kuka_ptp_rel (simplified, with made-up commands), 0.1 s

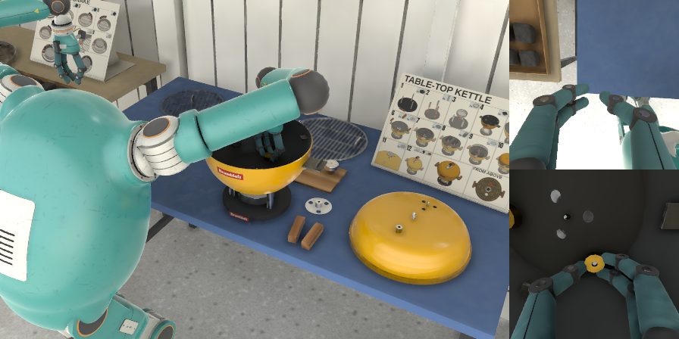R joints 128 80 -110 112 -78 68 167, 482 -269 117, 2 0 -100, 42 91 1, 15, tips 0 -18 144, 12 18 146, -12 10 145. L joints 96 111 -54 123 -66 95 -48, 371 367 251, 0 -1 -100, 2 -100 1, 14, tips 0 16 145, 12 -15 146, -12 -15 146. Torso joints 404. Base. Camera -687 -913 987, 71 42 -57, 51 -86 -1

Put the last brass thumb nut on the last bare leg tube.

R: PTP_REL {A1 -0.07, A2 -0.33, A3 -0.03, A4 -0.41, A5 0.11, A6 0.29, A7 -0.23}
R: GRIP(0.2)
L: PTP_REL {A1 0.01, A2 -0.30, A3 0.02, A4 -0.15, A5 -0.11, A6 0.14, A7 0.14}
L: GRIP(14.6)
